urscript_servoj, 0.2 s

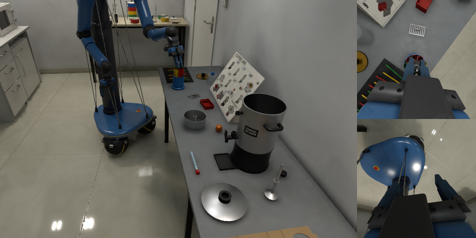R joints 10 -35 99 0 -73 -5, 136 -225 636, -15 3 -99, -9 -100 -2, 94. L joints -23 27 83 -2 -83 5, 646 -15 920, 44 -15 -89, -31 -95 0, 16. Torso joints 685. Base. Camera 1500 -1276 1520, -46 69 -56, 82 57 3
servoj([0.1751, -0.6083, 1.7207, 0.0019, -1.2694, -0.0866]) # right
rq_move(0) # right
servoj([-0.4008, 0.4694, 1.4560, -0.0378, -1.4433, 0.0786]) # left
rq_move(211) # left
set_torso([0.685])
set_base([0.000, 0.000, 0.0000])

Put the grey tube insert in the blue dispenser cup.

servoj([-0.4004, 0.4519, 1.4063, -0.0380, -1.3753, 0.0807]) # left
rq_move(255) # left
set_base([0.000, 0.000, -0.0003])
